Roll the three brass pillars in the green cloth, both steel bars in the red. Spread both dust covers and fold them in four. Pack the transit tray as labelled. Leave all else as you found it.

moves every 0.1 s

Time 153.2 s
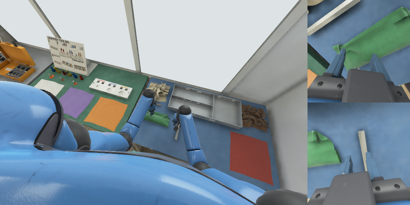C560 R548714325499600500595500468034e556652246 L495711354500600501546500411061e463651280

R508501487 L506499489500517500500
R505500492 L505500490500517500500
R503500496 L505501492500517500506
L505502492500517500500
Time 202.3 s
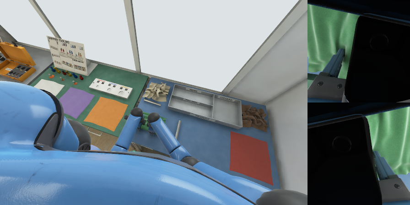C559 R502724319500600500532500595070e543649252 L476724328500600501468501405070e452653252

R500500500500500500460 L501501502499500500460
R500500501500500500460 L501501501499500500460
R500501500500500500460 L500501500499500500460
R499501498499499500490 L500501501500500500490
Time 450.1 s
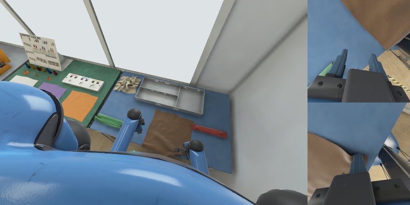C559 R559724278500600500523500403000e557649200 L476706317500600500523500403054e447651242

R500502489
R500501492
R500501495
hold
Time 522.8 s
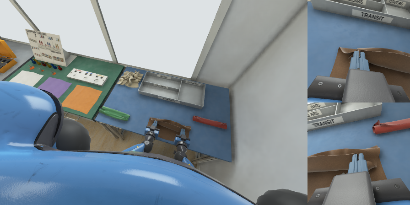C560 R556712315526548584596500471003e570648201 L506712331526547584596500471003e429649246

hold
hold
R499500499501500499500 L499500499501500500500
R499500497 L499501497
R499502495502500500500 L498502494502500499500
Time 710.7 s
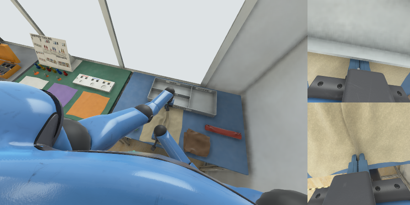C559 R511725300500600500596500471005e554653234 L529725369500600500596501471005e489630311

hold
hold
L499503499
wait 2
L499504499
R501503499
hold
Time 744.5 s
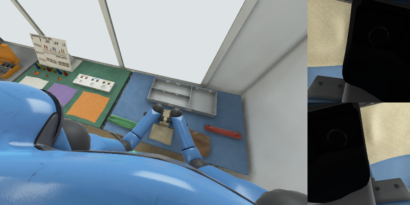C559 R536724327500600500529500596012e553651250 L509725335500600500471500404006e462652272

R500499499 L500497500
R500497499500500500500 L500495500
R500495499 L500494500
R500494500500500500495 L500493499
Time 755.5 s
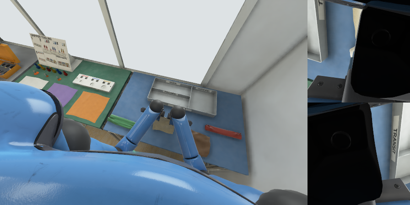C560 R536693327507597522529477593010e554653239 L509692335506597522472523407006e456653263

R501480502509500497500 L500479501509500497500
R500480502509500497500 L501479502509500497500
R500482501508500498500 L501482501508500498500
R501484501507500498500 L500485501507500498500
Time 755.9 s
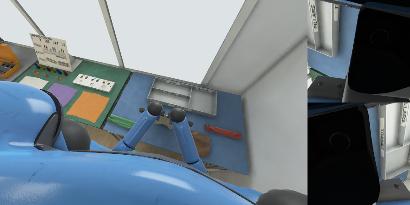C560 R537684328510593534527464589010e555653235 L510684336510593534473536411006e453653259

R501489501505500498500 L500489501
R500494500 L500493501503500499500
R500497501501500500500
L500499500
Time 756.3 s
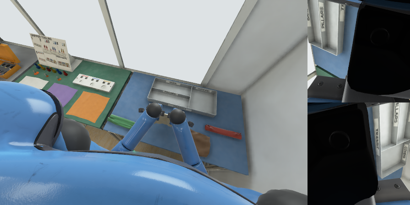C559 R537681328512591539527459587010e556653234 L510680336512591539473541413006e452653258

hold
hold
hold
hold
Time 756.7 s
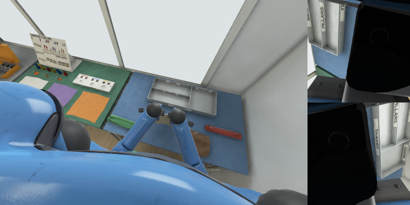C560 R537681328512591539527459587010e556653234 L510680336512591539473541413006e452653258

hold
hold
hold
hold
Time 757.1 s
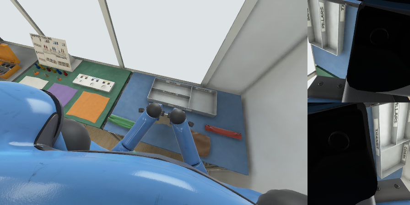C560 R537681328512591539527459587010e556653234 L510680336512591539473541413006e452653258

hold
hold
hold
hold
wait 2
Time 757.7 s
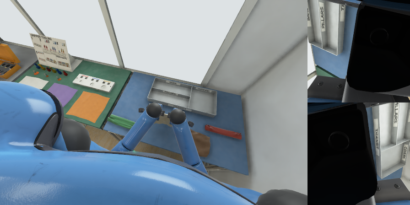C560 R537681328512591539527459587010e556653234 L510680336512591539473541413006e452653258

hold
hold
hold
hold
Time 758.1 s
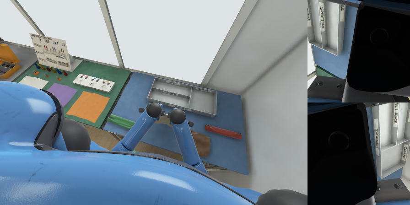C560 R537681328512591539527459587010e556653234 L510680336512591539473541413006e452653258

hold
hold
hold
hold
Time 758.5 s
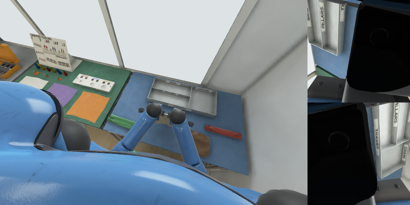C560 R537681328512591539527459587010e556653234 L510680336512591539473541413006e452653258

hold
hold
hold
hold
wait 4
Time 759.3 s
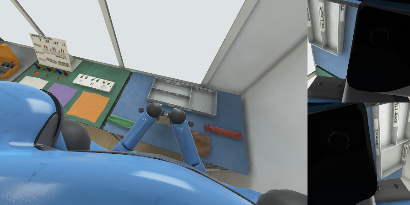C560 R537681328512591539527459587010e556653234 L510680336512591539473541413006e452653258

hold
hold
hold
hold
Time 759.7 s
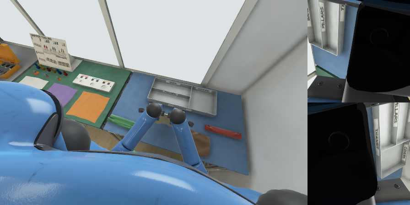C560 R537681328512591539527459587010e556653234 L510680336512591539473541413006e452653258

hold
hold
hold
hold
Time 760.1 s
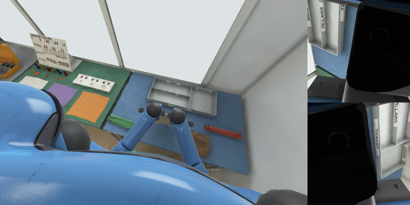C560 R537681328512591539527459587010e556653234 L510680336512591539473541413006e452653258

hold
hold
hold
hold
hold
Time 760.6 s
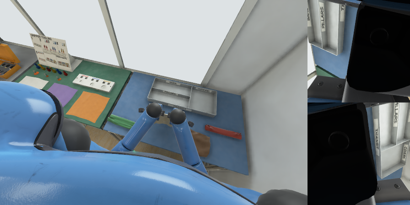C560 R537681328512591539527459587010e556653234 L510680336512591539473541413006e452653258

hold
hold
hold
hold
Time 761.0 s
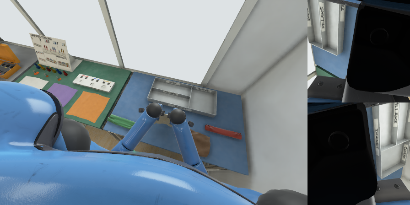C560 R537681328512591539527459587010e556653234 L510680336512591539473541413006e452653258

hold
hold
hold
hold
hold
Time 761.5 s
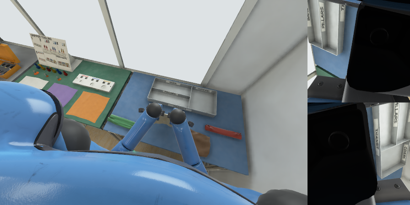C560 R537681328512591539527459587010e556653234 L510680336512591539473541413006e452653258

hold
hold
hold
hold
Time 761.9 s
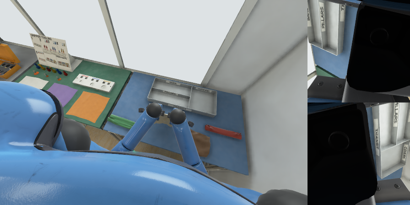C560 R537681328512591539527459587010e556653234 L510680336512591539473541413006e452653258

hold
hold
hold
hold
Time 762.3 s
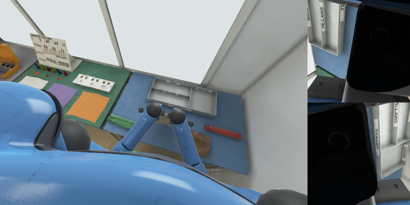C560 R537681328512591539527459587010e556653234 L510680336512591539473541413006e452653258

hold
hold
hold
hold
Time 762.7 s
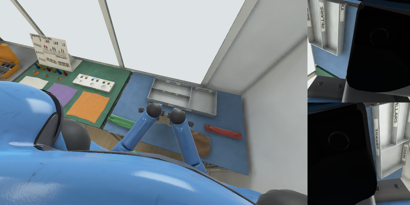C560 R537681328512591539527459587010e556653234 L510680336512591539473541413006e452653258

hold
hold
hold
hold
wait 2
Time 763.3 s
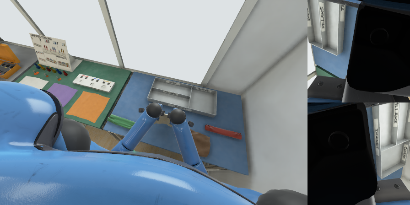C560 R537681328512591539527459587010e556653234 L510680336512591539473541413006e452653258

hold
hold
hold
hold
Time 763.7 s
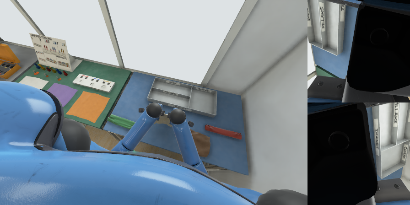C560 R537681328512591539527459587010e556653234 L510680336512591539473541413006e452653258

hold
hold
hold
hold
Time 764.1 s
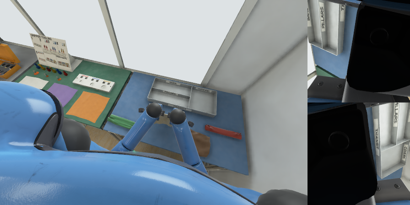C560 R537681328512591539527459587010e556653234 L510680336512591539473541413006e452653258

hold
hold
hold
hold
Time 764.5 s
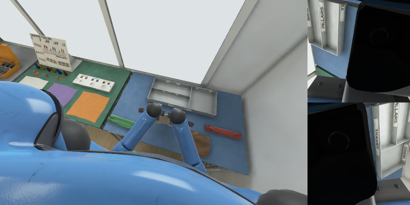C560 R537681328512591539527459587010e556653234 L510680336512591539473541413006e452653258

hold
hold
hold
hold
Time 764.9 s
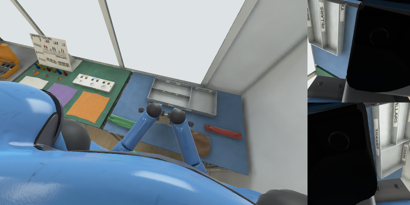C560 R537681328512591539527459587010e556653234 L510680336512591539473541413006e452653258

hold
hold
hold
hold
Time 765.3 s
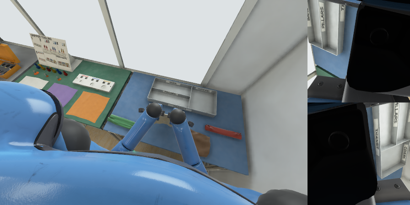C560 R537681328512591539527459587010e556653234 L510680336512591539473541413006e452653258

hold
hold
hold
hold
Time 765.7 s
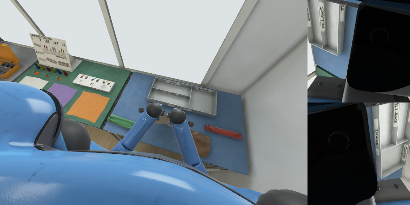C560 R537681328512591539527459587010e556653234 L510680336512591539473541413006e452653258

hold
hold
hold
hold
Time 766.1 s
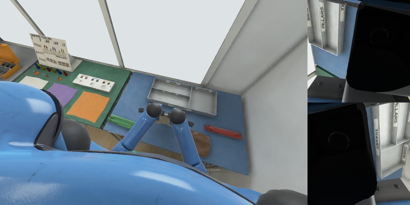C560 R537681328512591539527459587010e556653234 L510680336512591539473541413006e452653258

hold
hold
hold
hold
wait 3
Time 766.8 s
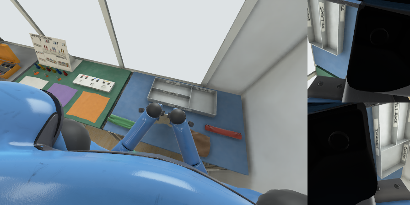C560 R537681328512591539527459587010e556653234 L510680336512591539473541413006e452653258

hold
hold
hold
hold
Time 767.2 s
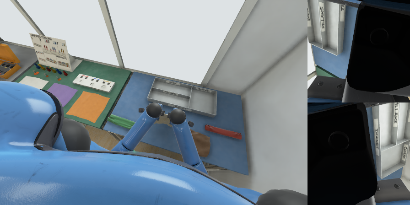C560 R537681328512591539527459587010e556653234 L510680336512591539473541413006e452653258

hold
hold
hold
hold
